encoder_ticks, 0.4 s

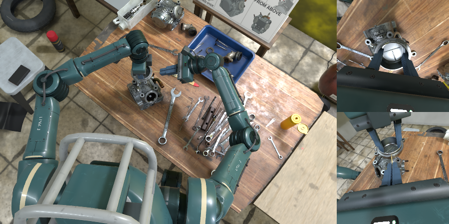R joints 60 30 -51 72 114 -74 112, 548 -55 167, -7 88 -48, 100 8 1, 1. L joints 91 11 -87 68 89 -94 -27, 540 32 160, 0 1 -100, 99 11 0, 47. Torso joints 252. Base. Camera 76 -118 1098, 31 2 -95, 12 -99 2
2728,2387,1465,2865,3340,1209,3323,1,3079,2173,1059,2817,3062,981,1740,47,252,0,0,2048

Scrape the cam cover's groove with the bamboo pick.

2732,2386,1465,2866,3341,1206,3326,0,3093,2169,1045,2807,3077,989,2366,50,249,0,0,2048
